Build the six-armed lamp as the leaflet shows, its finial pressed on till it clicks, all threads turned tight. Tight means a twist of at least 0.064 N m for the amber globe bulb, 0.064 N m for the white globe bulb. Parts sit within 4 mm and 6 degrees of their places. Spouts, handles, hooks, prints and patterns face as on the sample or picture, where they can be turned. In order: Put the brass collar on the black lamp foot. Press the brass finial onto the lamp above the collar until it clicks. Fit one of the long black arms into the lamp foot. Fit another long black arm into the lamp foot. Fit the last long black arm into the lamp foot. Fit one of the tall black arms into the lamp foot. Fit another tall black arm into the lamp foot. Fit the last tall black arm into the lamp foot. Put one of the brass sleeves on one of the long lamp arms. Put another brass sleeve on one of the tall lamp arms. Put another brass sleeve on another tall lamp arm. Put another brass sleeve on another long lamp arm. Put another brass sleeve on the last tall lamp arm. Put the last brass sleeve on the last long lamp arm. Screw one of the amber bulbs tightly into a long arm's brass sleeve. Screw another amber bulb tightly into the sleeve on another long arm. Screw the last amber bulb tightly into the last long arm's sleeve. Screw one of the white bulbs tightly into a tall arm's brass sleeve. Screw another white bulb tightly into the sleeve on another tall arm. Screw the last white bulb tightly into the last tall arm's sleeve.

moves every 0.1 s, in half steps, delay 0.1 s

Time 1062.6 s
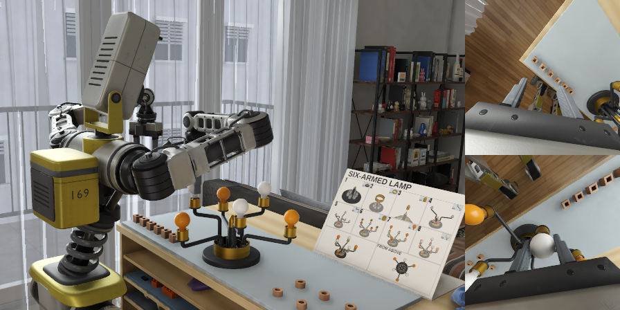C510 R474600633501600500484500599044e515541574 L426588698500600500592501462060e358554686

R500502498500606498500
R500502498500608500500e490476496
R502502500502608500500
R502502500502606500500
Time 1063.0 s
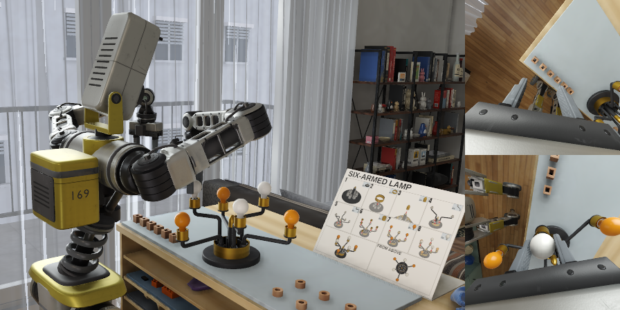C510 R474600633501600500553499585044e514537574 L426588698500600500592500462060e358554686

R502502500500606500500e488474498
R502502500500606500500
R500502500500606498500
R500502500500608498500e484474498
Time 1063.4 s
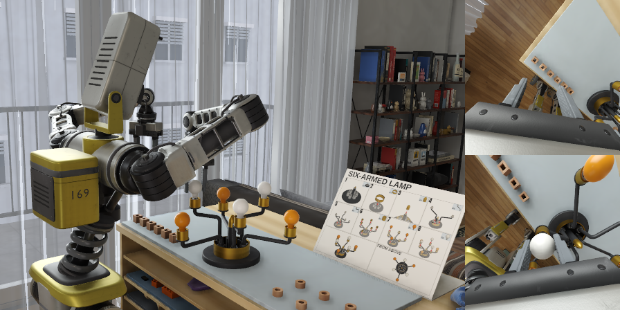C510 R474600633502600499599498511044e511531573 L426588698500600501592501462060e358553686

R502502500502608500500
R502502498502606500500e481470495
R500502498502606498500
R500502500500606498500
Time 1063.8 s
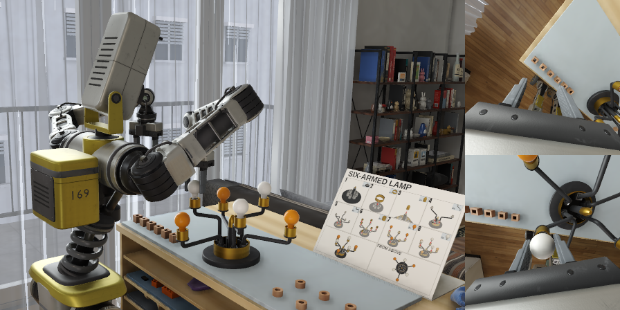C510 R474600633501600500576499435044e507524572 L426588697500600500592501462060e358554686

R502502500500606500500e476472500
R502502498502606500500
R500502498502606498500
R500502498500606498500e465470501
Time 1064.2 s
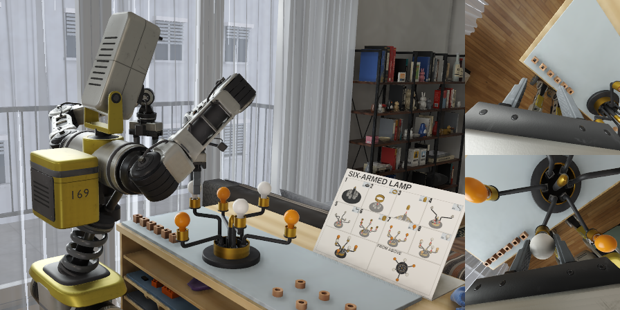C510 R474600633501600500505500400043e501518572 L426588697500600501592501462060e358553686

R502502500500608500500
R502502500500600500500e464474500
R500502500500560500500
R500502500500520498510
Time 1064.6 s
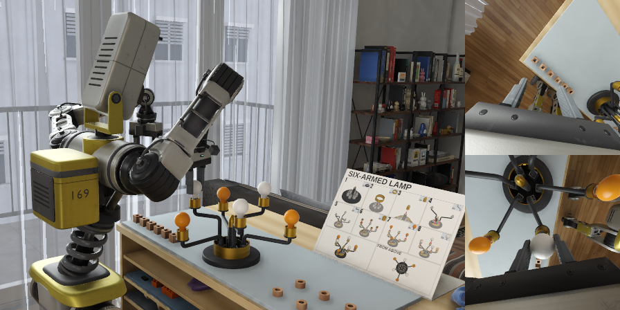C510 R474600633501600499442500419044e494513572 L426588698500600500592500462060e358554686

hold
hold
hold
R500500500500492500500
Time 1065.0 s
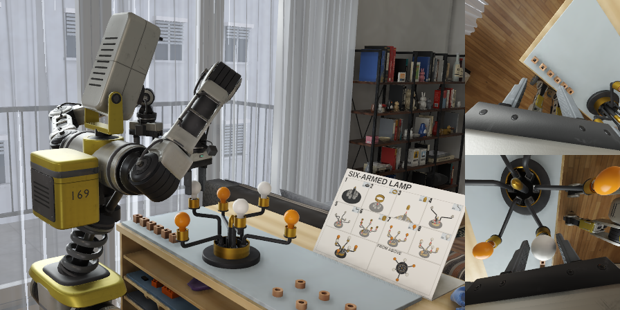C510 R475601633501600499440500420054e494513572 L426588698500600501592500462060e358554686

R500500500500456502500
R500500500500418502500
R500500500500402500500e532524501
R500500500498400500500
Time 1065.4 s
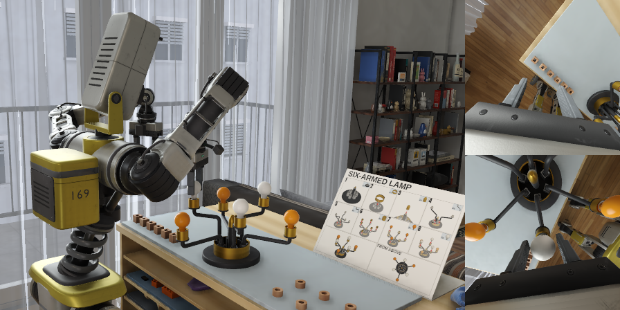C510 R475601633501600500488500401054e500517572 L426588698500600501592501462060e358553686

R500500500498398500500e528528502
R500500500498398502500
R500500500498398502500e524528502
R500500502500398500500
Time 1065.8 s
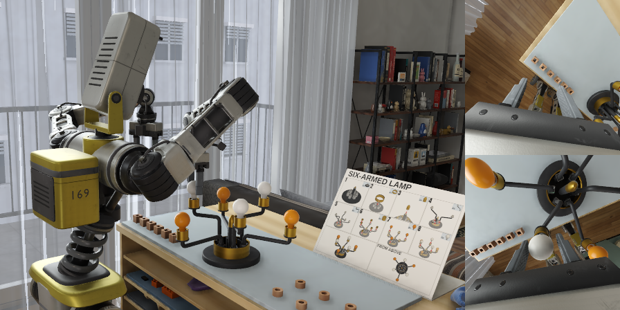C510 R475601633501600499561498421054e506523572 L426588698500600500592501462060e358554686

R500500502500398500500
R500500500498398500500e518526503
R500500500498400500500
R500500500498400500500e514522502
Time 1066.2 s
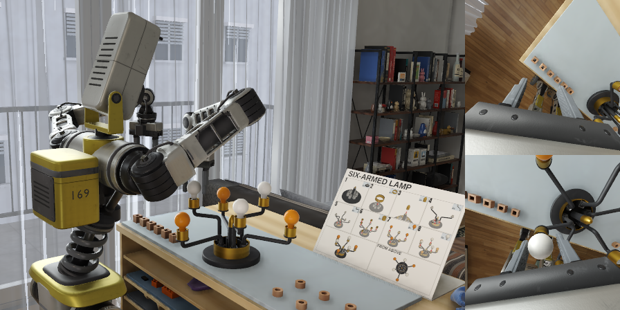C510 R475601633502600500597498477054e509528573 L426588698500600500592501462060e358554686

R500502500498398502500
R498500500498398502500e512524504
R498500500500398500500
R500500500500398500500e510520502
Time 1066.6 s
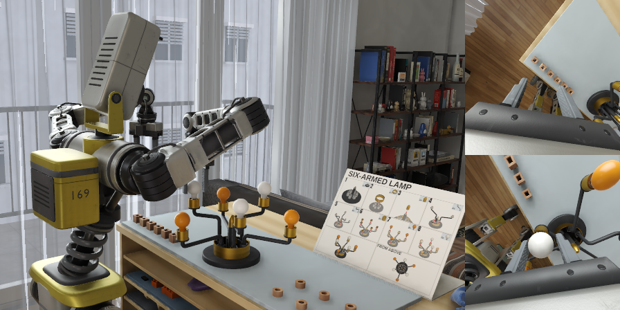C510 R474601633502600500580499560054e513535573 L426588698500600500592501462060e358554686

R500500498498398500500
R500500500498398500500
R500502500498398502500e508520503
R500500500498398502500
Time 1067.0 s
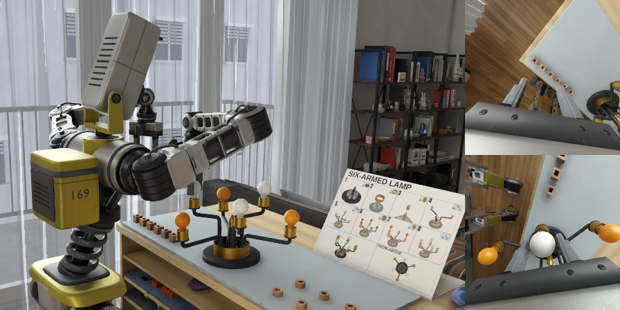C510 R474601633501600500515500599054e515540574 L426588698500600501592500462060e358553686

R500500500500398500500
R500500500500398500500e506516501
R500500500498398500500
R500500500498398500500
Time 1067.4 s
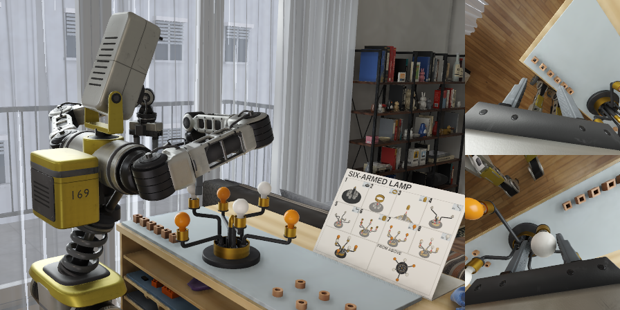C510 R474600633501600500449501586054e516543574 L426588698500600501592501462060e358553686

R498500500498398502500e504516503
R500500498500398502500
R500500500500398500500
R500502500498398500500e502512502
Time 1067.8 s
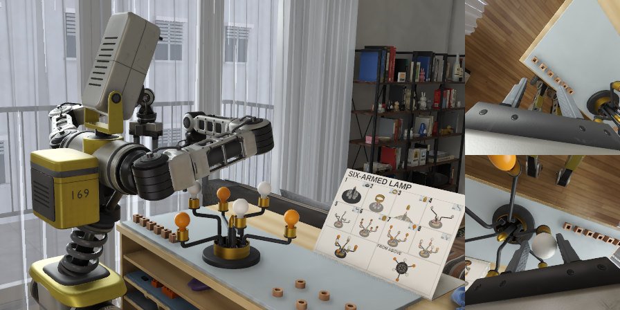C510 R474600633501600500403501526054e517547575 L426588698500600500592501462060e358554686

R500500500498398500500
R500500500500406502500
R500500500500442502500
R500500500500480500500
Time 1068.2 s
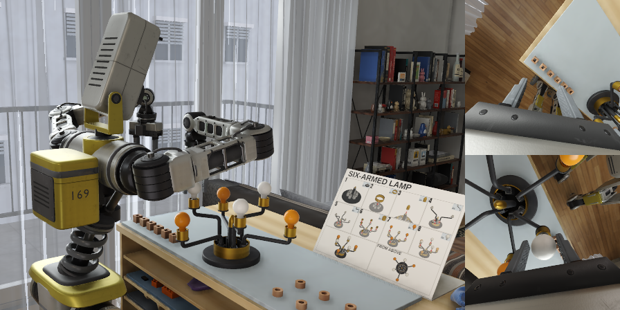C510 R474601633501600500411500454054e518551576 L426588698500600500592501462060e358554686

hold
hold
R500500500500500500488
hold
hold
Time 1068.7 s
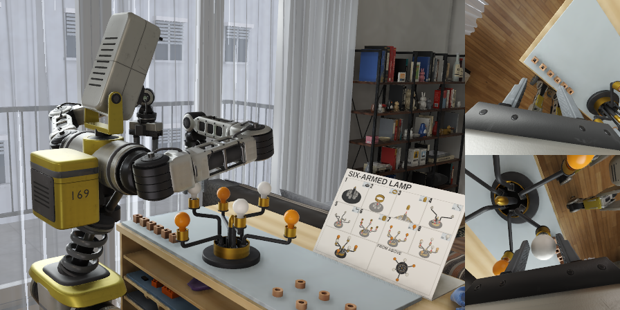C510 R474601633501600500412501453044e518551576 L426588698500600501592501462060e358554686

hold
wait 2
R500500500500544500500e498488498
R500500500500586500500
R500500500500600500500
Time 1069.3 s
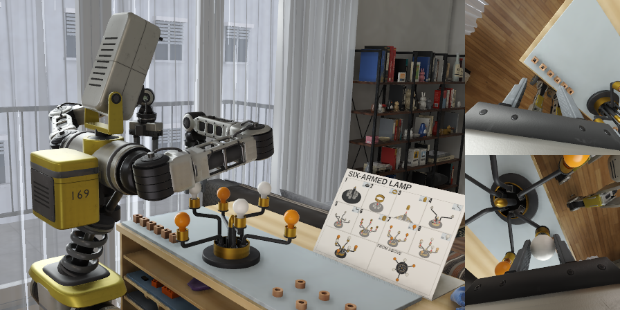C510 R474601633501600500403501474043e517549575 L426588698500600500592501462060e358554686

R500502500502602498500e499484496
R500502500502602498500
R502502498500602500500e496482497
R502502500500604500500
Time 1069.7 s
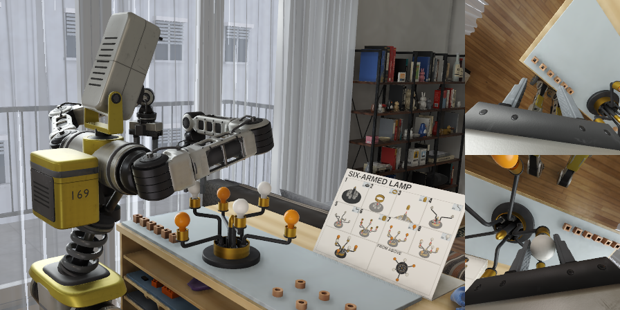C510 R474601633501600500413501549043e517545575 L426588698500600501592500462060e358553686

R502502500500604500500
R502502498500602500500e494482497
R502502498500602498500
R502504500500602498500
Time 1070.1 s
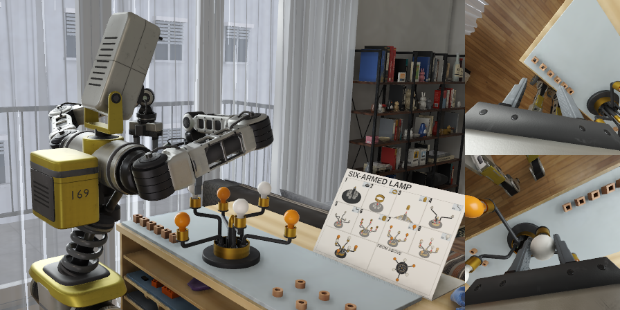C510 R474600633501600500463500593043e516543574 L426588698500600500592501462060e358554686

R502504500500602500500e492480499
R502504498500602500500
R502504498500602498500
R502504498500602498500e490478498
